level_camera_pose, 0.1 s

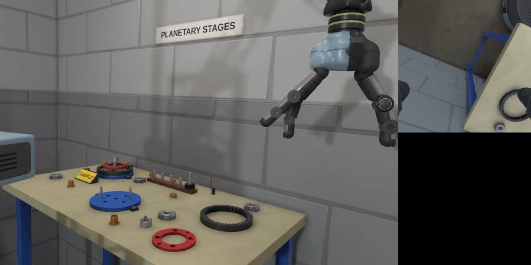R 256 46 544, 0 100 0, -95 0 30, 145, tips 0 -86 176, 30 125 157, 0 83 179, -30 125 157. Base. Camera 348, 1 11 99, 100 -5 0
R564511386500600500405500530145t500500500i500500500m500500500r500500500 B500500500

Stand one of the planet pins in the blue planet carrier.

R559511396499600499403499525127t500510499m500490499
